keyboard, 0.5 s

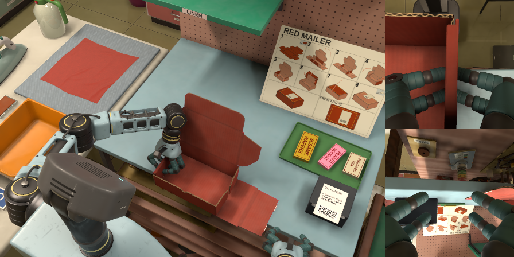R 251 1163 471, 25 60 76, -95 0 31, 59, tips 19 -38 120, 19 38 120, -19 38 120, -19 -38 120. L -136 1179 718, -22 90 -38, -87 0 49, 3, tips 19 10 107, 19 -9 107, -19 -9 107, -19 10 108. Base. Camera 2011, -3 79 61, 100 3 0

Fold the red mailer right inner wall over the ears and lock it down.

R> a7 f67 w3 e6 L> x3
